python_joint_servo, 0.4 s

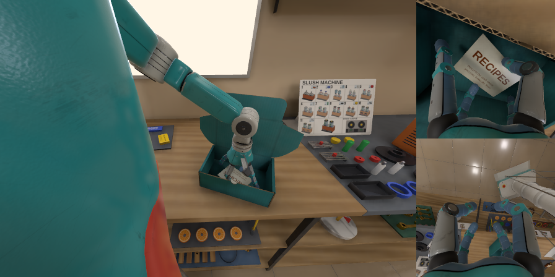R joints 49 60 -50 125 77 -97 -46, 361 -253 1086, 0 0 -100, -42 91 0, 46, tips 0 -29 123, 29 0 123, 0 30 123, -30 0 123. L joints 38 53 -73 92 59 -62 66, 383 316 838, 0 0 -100, -97 -26 0, 58, tips 0 44 123, 81 0 120, 0 -28 122, -75 0 122. Torso joints 628. Base. Head 60 35. Camera 121 76 1239, 41 70 -58, 86 -51 0
right.servo_j([0.855, 1.045, -0.870, 2.177, 1.339, -1.701, -0.796])
right.gripper.move(0.046)
right.move_thumb(0.000, -0.029, 0.123)
right.move_index(0.029, 0.000, 0.123)
right.move_middle(0.000, 0.030, 0.123)
right.move_ring(-0.030, 0.000, 0.123)
left.servo_j([0.670, 0.919, -1.281, 1.598, 1.035, -1.085, 1.152])
left.gripper.move(0.058)
left.move_thumb(0.000, 0.044, 0.123)
left.move_index(0.081, 0.000, 0.120)
left.move_middle(0.000, -0.028, 0.122)
left.move_ring(-0.075, 0.000, 0.122)
torso.move(0.628)
base.move(0.000, 0.000, 0.000)
head.move(1.039, 0.619)

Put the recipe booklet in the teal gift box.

right.move_index(0.030, 0.000, 0.123)
left.servo_j([0.651, 0.879, -1.288, 1.530, 1.017, -1.050, 1.131])
left.gripper.move(0.043)
left.move_thumb(0.000, 0.037, 0.122)
left.move_index(0.085, 0.000, 0.117)
left.move_middle(0.000, -0.017, 0.118)
head.move(1.038, 0.619)
